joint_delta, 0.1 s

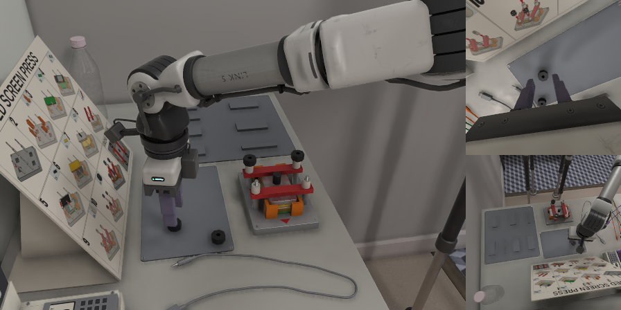R joints -60 98 112 87 80 69 -23, 768 192 795, -1 0 -100, 0 -100 0, 36. Torso joints 625. Base. Camera 619 706 1268, 8 -82 -57, -100 -10 0

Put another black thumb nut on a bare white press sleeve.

R498497500500502494500500 B500500500
